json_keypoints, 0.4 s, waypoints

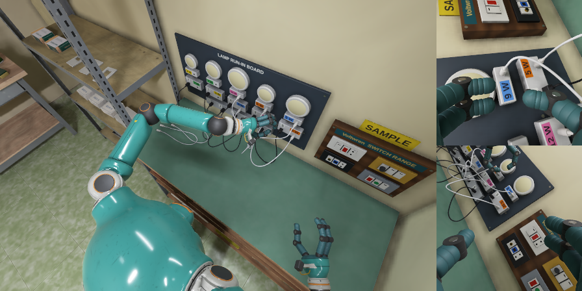R 381 -367 259, 80 60 7, 27 -46 85, 79, tips 0 -48 146, 12 47 147, -12 48 147. L 627 -87 313, 70 -63 -34, -20 29 -94, 26, tips 0 22 130, 12 -21 131, -12 -21 130. Base. Camera 93 -286 1024, 40 39 -83, 61 -79 -7
{"right": {"points": [285.0, -438.7, 250.3, 367.8, -344.6, 216.7, 394.1, -389.7, 300.7], "thumb": [0.0, -48.4, 145.8], "index": [11.5, 47.5, 146.8], "middle": [-11.5, 47.8, 146.5]}, "left": {"points": [543.6, -11.9, 354.7, 622.7, -80.4, 291.7, 632.1, -93.8, 335.1], "thumb": [0.0, 22.2, 129.7], "index": [11.5, -21.1, 130.7], "middle": [-11.5, -21.5, 130.5]}, "base": [0.0, 0.0, 0.000]}

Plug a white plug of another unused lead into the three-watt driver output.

{"right": {"points": [284.7, -438.6, 250.5, 367.4, -344.3, 216.6, 393.8, -389.7, 301.2], "thumb": [0.0, -48.2, 145.7], "index": [11.5, 47.6, 146.5], "middle": [-11.5, 47.4, 146.4]}, "left": {"points": [493.5, 24.8, 350.4, 576.4, -21.8, 273.6, 590.8, -39.5, 313.8], "thumb": [0.0, 21.6, 129.7], "index": [11.5, -21.2, 130.6], "middle": [-11.5, -21.7, 130.7]}, "base": [0.1, 0.0, 0.000]}
